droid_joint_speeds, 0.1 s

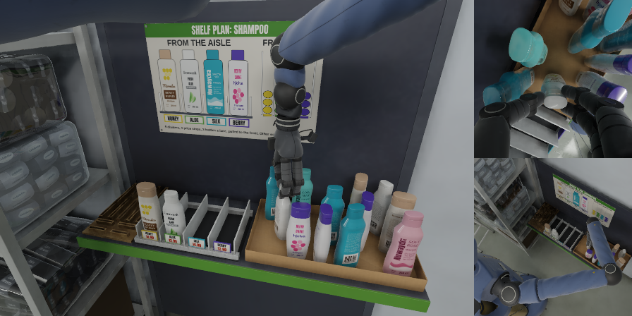R joints 102 48 -124 101 -65 3 -65, 750 -371 172, 0 0 -100, -90 -44 1, 25, tips 0 -24 176, 15 23 177, -15 23 178. Torso joints 908. Base. Camera 59 -416 605, 87 23 -45, 24 -97 -2

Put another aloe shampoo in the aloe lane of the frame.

[0.07, 0.01, 0.03, 0.05, -0.07, 0.03, 0.03, 0.93, 0.000, 0.000, 0.000, 0.000, 0.000, 0.000, 0.000, 0.000, 0.000, 0.003, 0.000, 0.000, 0.00]
